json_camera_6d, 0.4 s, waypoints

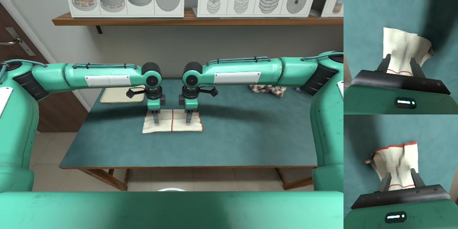R 76 4 582, 0 70 71, 3 71 -70, 56. L -70 7 581, 1 70 71, -3 -71 70, 56. Base. Head 0 50. Camera 1283, 0 -64 -77
{"right": {"position": [0.076, 0.004, 0.582], "rotation": [1.000, -0.021, 0.016, 0.026, 0.713, -0.700], "gripper": 0.056}, "left": {"position": [-0.070, 0.007, 0.581], "rotation": [-1.000, 0.027, -0.013, -0.029, -0.714, 0.700], "gripper": 0.056}, "base": [0.000, 0.000, 0.000], "head": [-0.002, 0.874]}

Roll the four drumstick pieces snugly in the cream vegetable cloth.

{"right": {"position": [0.076, -0.075, 0.611], "rotation": [1.000, -0.021, 0.013, 0.025, 0.768, -0.640], "gripper": 0.047}, "left": {"position": [-0.072, -0.073, 0.611], "rotation": [-1.000, 0.028, -0.012, -0.029, -0.767, 0.641], "gripper": 0.047}, "base": [0.000, 0.000, 0.000], "head": [-0.002, 0.871]}
